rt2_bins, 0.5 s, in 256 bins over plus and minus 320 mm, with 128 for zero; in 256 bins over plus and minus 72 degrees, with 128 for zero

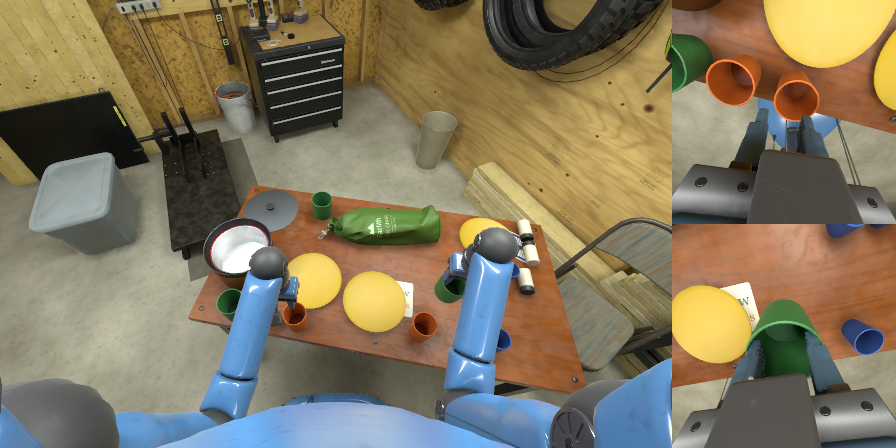R 429 -321 220, 12 -2 -99, -21 -98 0, 48. L 392 142 164, 0 0 -100, -8 -100 0, 35. Base. Head 0 54. Camera 103 0 927, 59 0 -81, 0 -100 0

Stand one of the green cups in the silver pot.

0 144 186 133 135 127 113 117 128 128 128 128 128 127 160 128 128 128 128 128
